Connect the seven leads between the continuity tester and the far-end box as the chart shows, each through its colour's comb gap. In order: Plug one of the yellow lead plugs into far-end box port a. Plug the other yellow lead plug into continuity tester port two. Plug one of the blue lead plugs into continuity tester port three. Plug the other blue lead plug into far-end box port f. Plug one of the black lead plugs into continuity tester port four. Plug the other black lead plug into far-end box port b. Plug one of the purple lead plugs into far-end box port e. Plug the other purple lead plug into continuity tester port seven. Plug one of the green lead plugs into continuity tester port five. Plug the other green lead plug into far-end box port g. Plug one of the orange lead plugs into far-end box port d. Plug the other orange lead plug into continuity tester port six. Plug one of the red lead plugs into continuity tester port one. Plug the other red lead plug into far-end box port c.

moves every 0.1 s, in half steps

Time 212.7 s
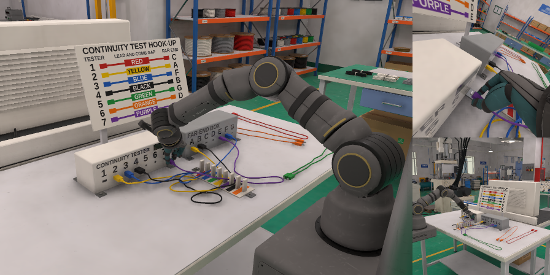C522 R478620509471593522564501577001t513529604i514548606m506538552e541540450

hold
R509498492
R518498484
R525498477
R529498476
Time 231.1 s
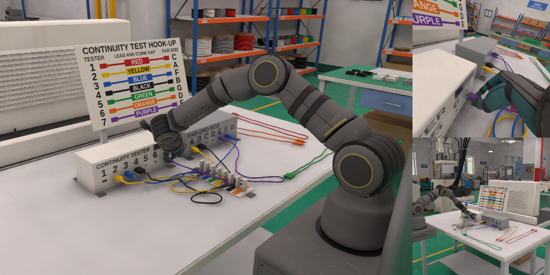C522 R477619509464587535570500572001t513529604i513549605m506537553e540539448

R491504505500504500500
R488504505
R487504507
R484504506501502501500
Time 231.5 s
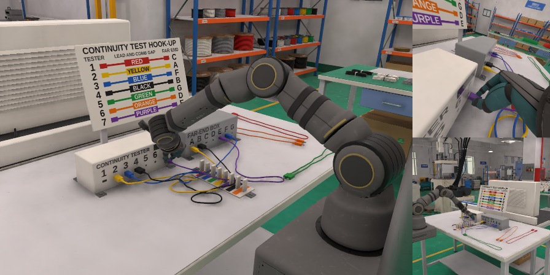C522 R477619509465587536571500570001t513530604i513549605m506537553e539540448

R483504508
R481504509
R483504511
R484502509
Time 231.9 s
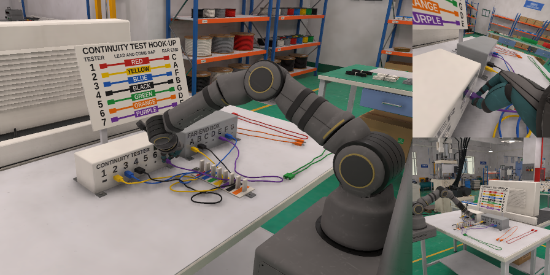C522 R475620510465586536572499570001t513530604i513549605m506537553e537542448

R484502509
R484502512
hold
hold
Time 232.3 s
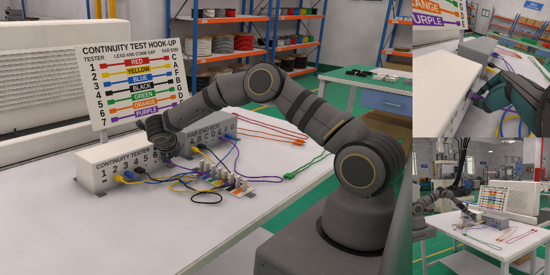C522 R475619510466586537572499569000t511531604i513550606m506537553e537543448

Rt506525488
R487504507
hold
hold
